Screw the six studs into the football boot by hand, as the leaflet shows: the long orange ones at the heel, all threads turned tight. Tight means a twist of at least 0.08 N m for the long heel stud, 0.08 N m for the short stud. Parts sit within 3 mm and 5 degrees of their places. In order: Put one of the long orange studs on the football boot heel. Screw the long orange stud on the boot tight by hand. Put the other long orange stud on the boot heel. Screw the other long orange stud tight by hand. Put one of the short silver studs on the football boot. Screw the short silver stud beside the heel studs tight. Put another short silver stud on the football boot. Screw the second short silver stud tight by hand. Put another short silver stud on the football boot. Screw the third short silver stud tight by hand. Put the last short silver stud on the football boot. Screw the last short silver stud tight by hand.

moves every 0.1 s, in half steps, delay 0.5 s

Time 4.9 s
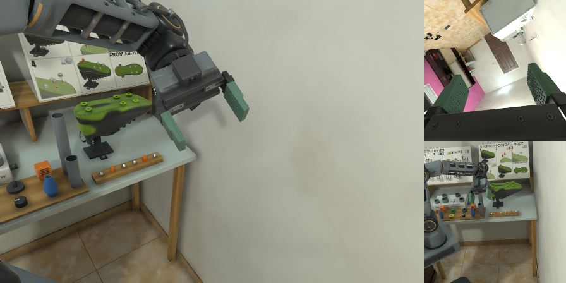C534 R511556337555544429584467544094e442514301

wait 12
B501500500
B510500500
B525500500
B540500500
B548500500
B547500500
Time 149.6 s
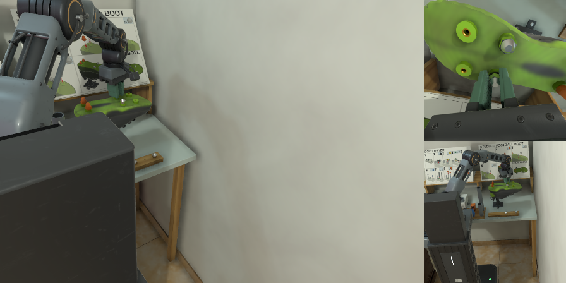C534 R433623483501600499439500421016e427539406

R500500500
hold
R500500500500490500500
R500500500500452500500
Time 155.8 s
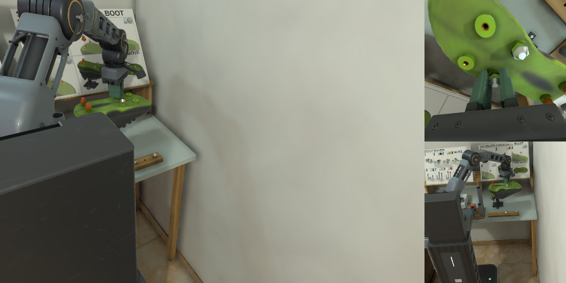C534 R434623483501600499466499406016e427539406

R500500500502540501500
R500500500
hold
R500500500498490499500
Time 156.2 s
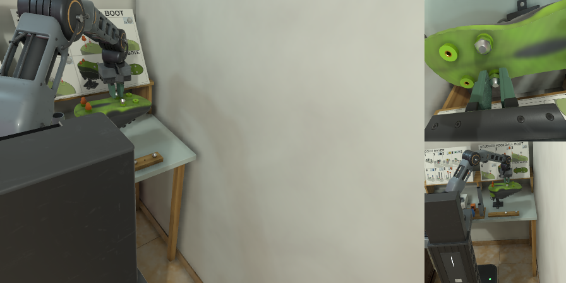C534 R433623483501600498409500460016e427539406

R500500500498454499500
R500500500500416500500
R500500500500394500500
R500498500500390500500
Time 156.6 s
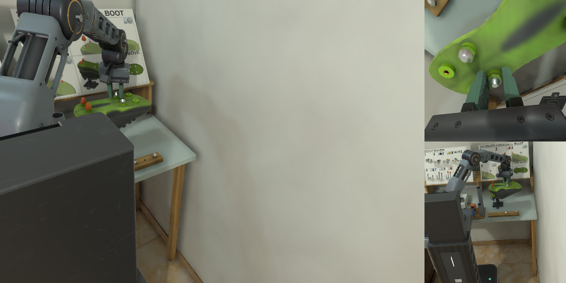C534 R433623483500600499401500483024e427539406

R500500500500390500500
R500500500500390500500
R500500500498390501500
R500498500498392501500
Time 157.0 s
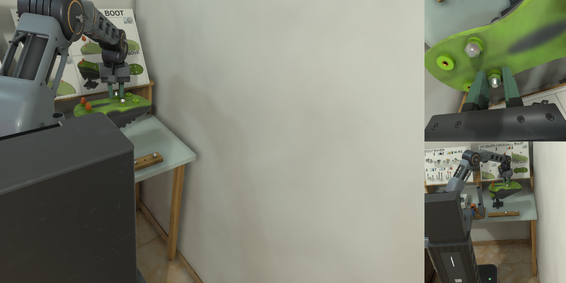C534 R433623483501600499411500454024e427539406

R500500500500392500500
R500500500500390500500
R500500500500390500500
R500500500499390502500
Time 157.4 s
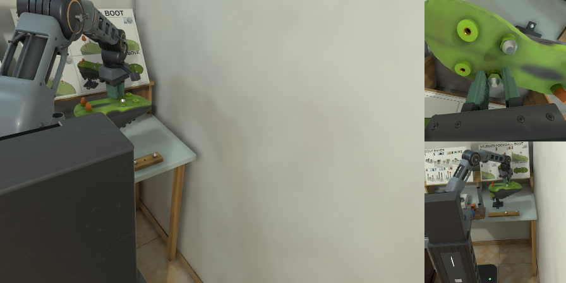C534 R433623483501600499480499402024e427539406

R500500500499392502500
R500500500498390499500
R500500500498390499500
R500500500500390500500
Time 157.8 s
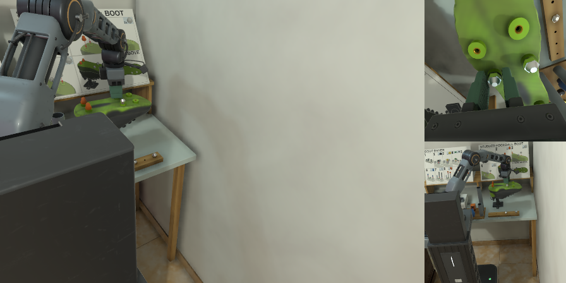C534 R433623483501600499555499417024e427539406

R500500500500392500500
R500500500500392500500
R500500500500390500500
R500498500500394500500
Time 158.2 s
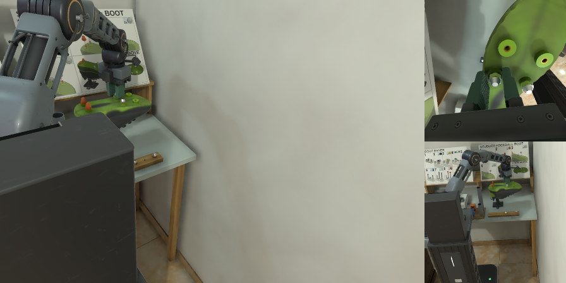C534 R433623483501600499596499471024e427539406

R500498500498410499500
R500500500498430499486
R500502500500460500500
R500500500500484500500
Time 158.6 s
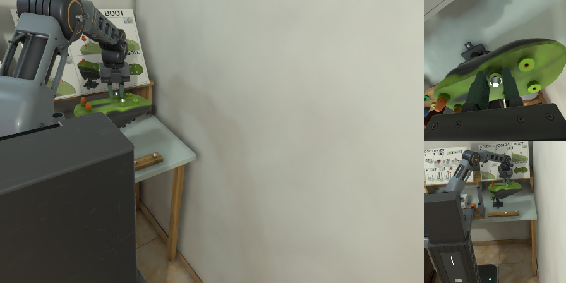C534 R433623483501600499588500547024e427539406

hold
hold
hold
hold
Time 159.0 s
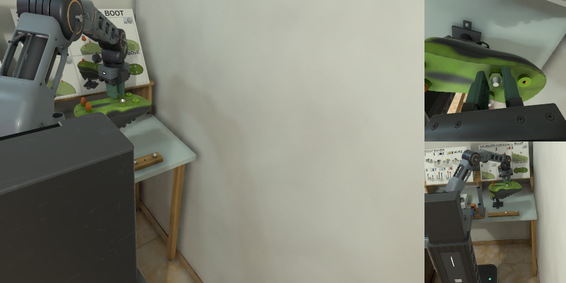C534 R433623483501600499542501591024e427539406

hold
hold
R501500498500542500500
R501500498500586500500
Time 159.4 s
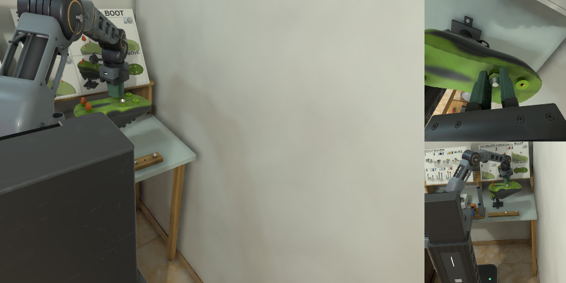C534 R433623483501600499535501594016e427539406

R501500498500606500500
R501500498500608500500
R499500498502608501490
R499500498502608501500
R499500498500608500500
R499500498500610500500
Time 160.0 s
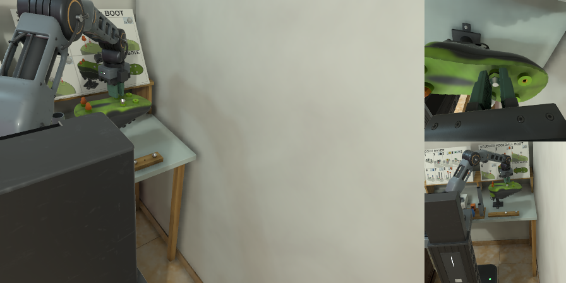C534 R433623483501600499568500574016e427539406

R499500498500610500500
R499500498500608500500
R499500498500608500500
R499500498500608500500
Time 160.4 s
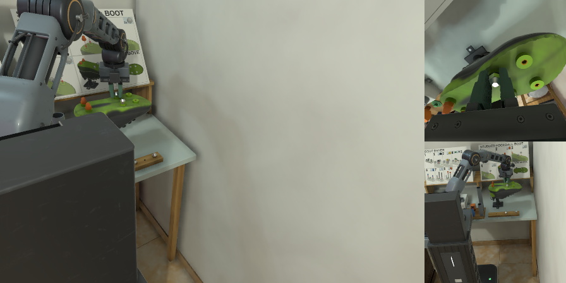C534 R433623483501600499600499506016e427539406

R499500498500608500500
R499500498500608500500
R499500498500610500500
R499500498500610500500
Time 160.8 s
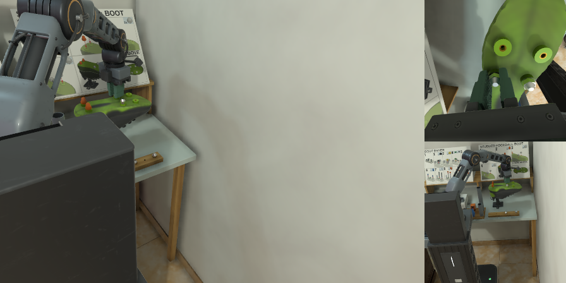C534 R433623483501600499576499435016e427539406

R498500499500608500500
R498500499500606500500
R498500499501596498500
R498500499502584499500
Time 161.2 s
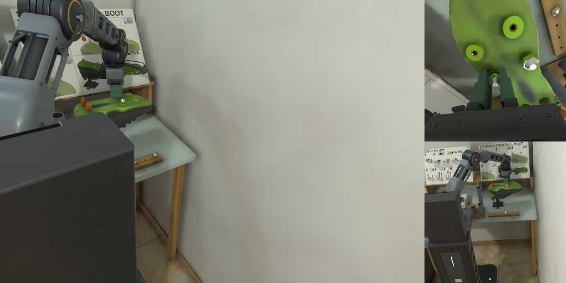C534 R433623483501600499509499400016e427539406

R498500499502568501500
R499500498500552500500
R501500498500530500500
R499500498500512500500
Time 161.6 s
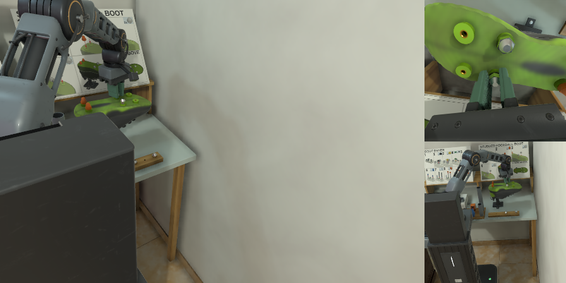C534 R433623483501600498445499416016e427539406

hold
R498500499
R498500499500502500510
R498500499500502500507
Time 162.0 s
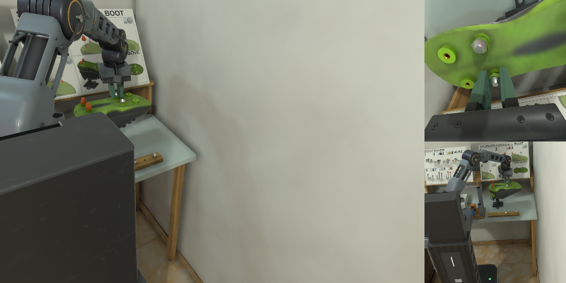C534 R433623483501600499412500452017e427539406

hold
hold
hold
hold
hold
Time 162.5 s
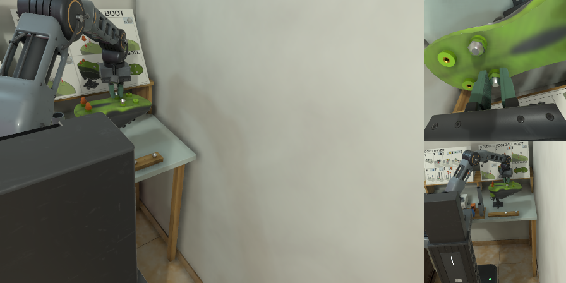C534 R433623483501600499410500457017e427539406

hold
R500492500
R503482497500494500504
R511470482500470500500
R522464467500444500500
R530470452500422500500
R534484443498408499500
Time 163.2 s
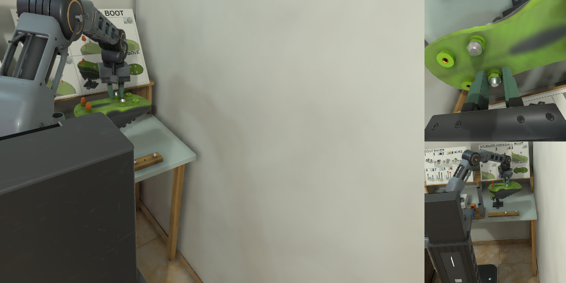C534 R433623483501600499410500457024e427539406

R537494440498400499500
R535498441498398501500
R534500443498398501500
R534500445498398499500
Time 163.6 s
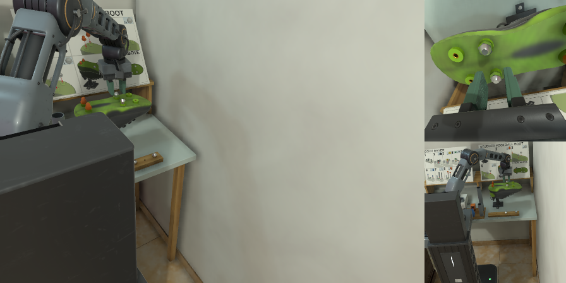C534 R436617478501600499425500434028e428533399

R534502445500398500500
R534508445500400500500
R534520445498400499500
R533534447498402499500
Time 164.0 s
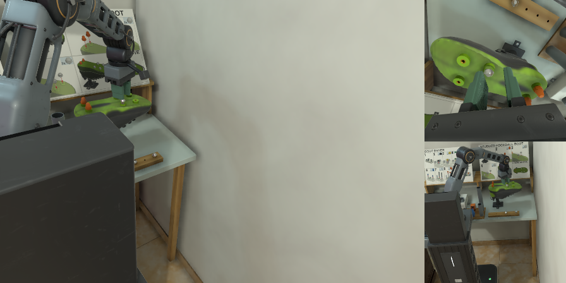C534 R444616466500600499486499401028e430527391

R529556456498412499500
R522580467498426499500
R512602480498456499500
R506614491500484500500
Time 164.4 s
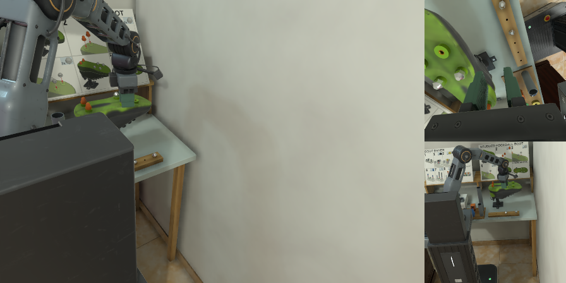C534 R450616456500600500548499412028e432523385

R502612499
R501602498
R498574499
R500546500
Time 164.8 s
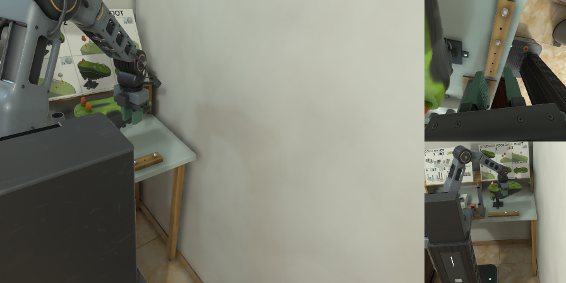C534 R456630446501600499592499461028e436525387

R500520500
R500508500
hold
hold
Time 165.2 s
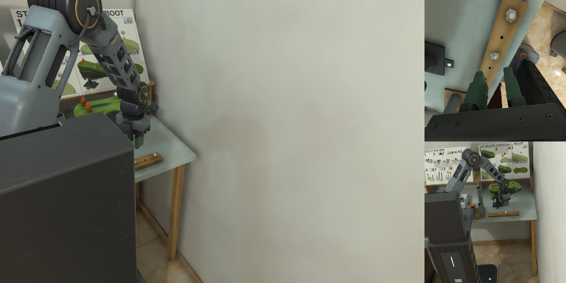C534 R456650445500600499593499464028e439533397

R500508500
R500520500
R500530500
R500536500
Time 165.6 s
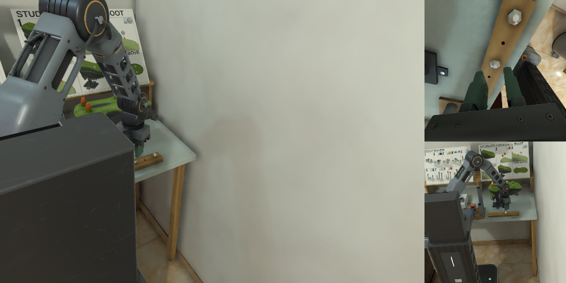C534 R456656445501600499593499464028e440536400

R500536500
R500532500500500500482
R500524500
R500514500
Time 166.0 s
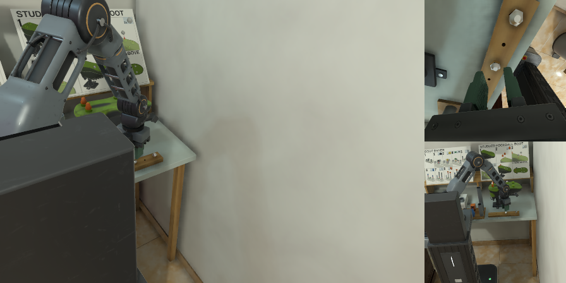C534 R456659445501600499593499464028e441537401

R500506500
hold
hold
hold
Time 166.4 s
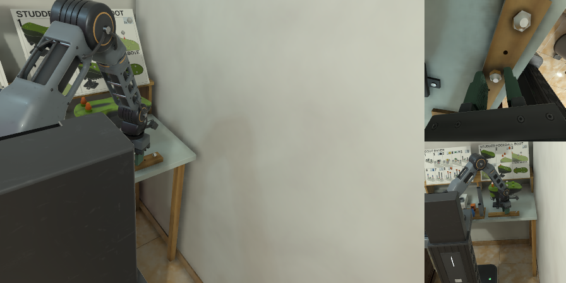C534 R456666445500600499593499464028e442542405

hold
R500496500500500500490
R500488500
R500470500
R500450500
R500422500
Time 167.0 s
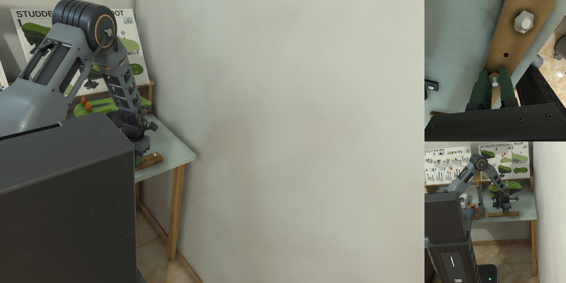C534 R456667445501600499593499464016e442543406

R500400500
R498386499
R498382499498498499500
R499384502498492499500
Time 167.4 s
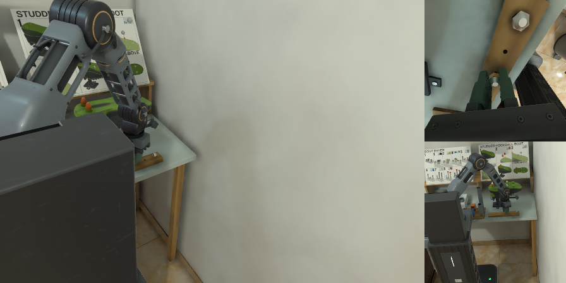C534 R456663445501600499593499464016e442541405

R498392506500480500500
R497412512499450502500
R497432520498418501500
R496452528498402499500
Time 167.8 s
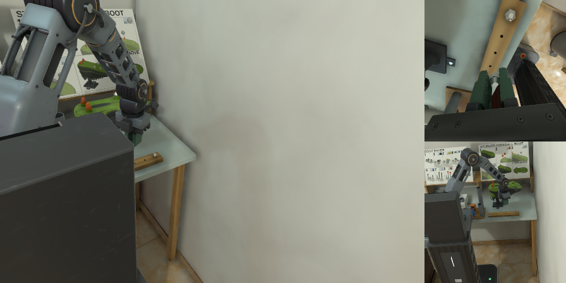C534 R456639445501600499593499464016e437528390

R495462532500400500500
R494472536500400500500
R493480540498400499500
R495488542498398499500
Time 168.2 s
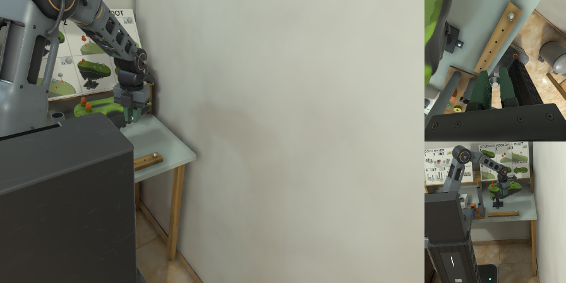C534 R456620447500600499600499497016e434522382

R495490540499398502500
R495494540499398502500
R493498542500400500500
R492500543500400500500
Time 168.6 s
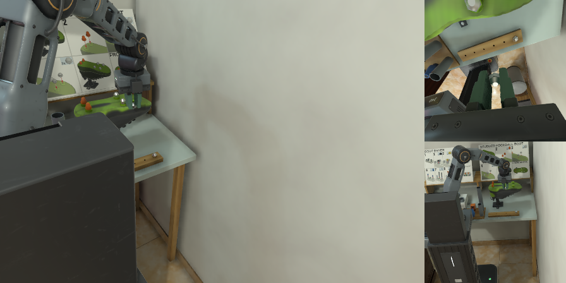C534 R455614455501600499577500564016e433523384

R494500544500400500500
R494502546500400500500
R493504548500400500500
R493510548499406502500
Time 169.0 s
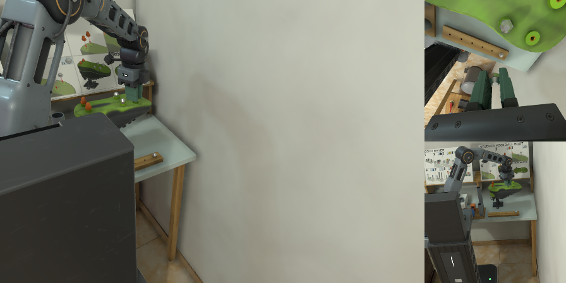C534 R454613463501600498514502599016e433527390

R494514544499416502500
R496518530500438500500
R498518516502460501500
R499510504502482501500
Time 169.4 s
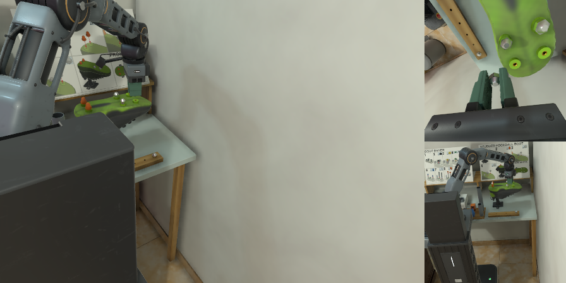C534 R452613473501600498445502583016e434532397

R500504500500494500500
hold
hold
R500504500
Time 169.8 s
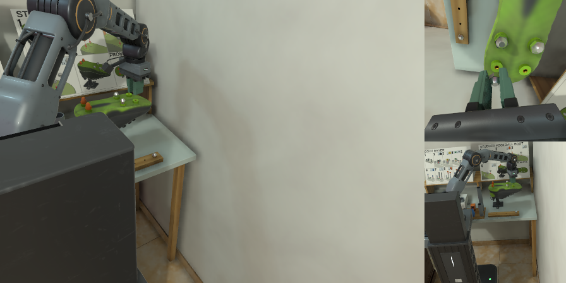C534 R451616480501600499413501550016e434537403

R500510500
R500516500
R500516500
R500516500
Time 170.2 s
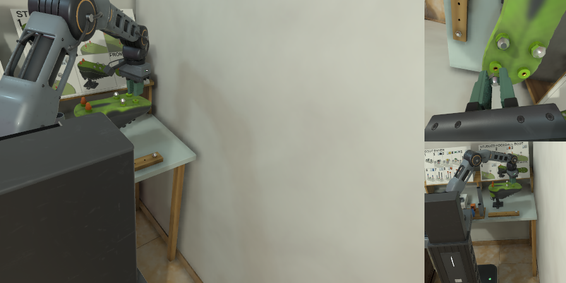C534 R451617480501600499412501547016e434537403

R500514500
R500512500
R500508500500502500500
R500504500500518500500
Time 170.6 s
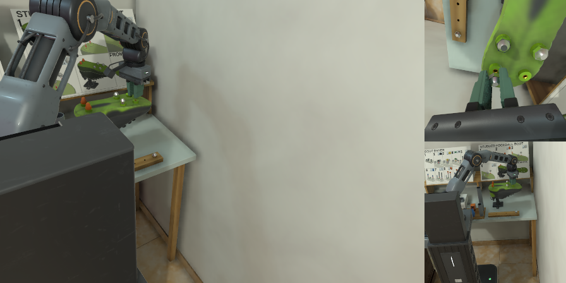C534 R451620480501600499412501547016e434538403

R500504500500534500500
R500504500500550500500
R500504500500556500500
R500504500500538500500
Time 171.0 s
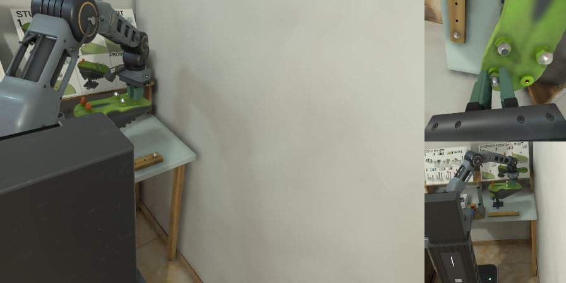C534 R451622480501600499412501548016e434539404

hold
hold
R500504500501546498500
R500504500501590498500
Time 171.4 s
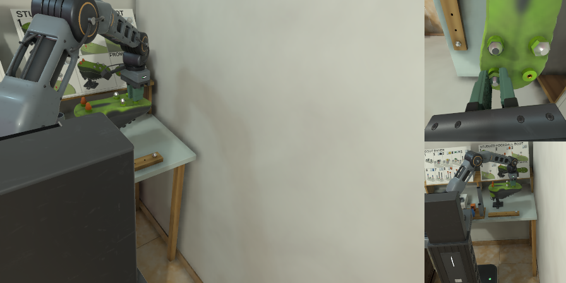C534 R451622480500600499431501572016e435539404

R500504500500610500500
R500504500500610500500
R500504500500610500500
R500504500500610500500
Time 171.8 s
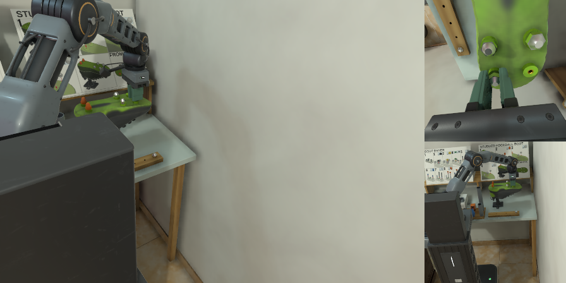C534 R451622480500600499438501578016e435539404

R500504500501612498500
R500504500501612498500
R500504500500612500500
R500504500502610501500
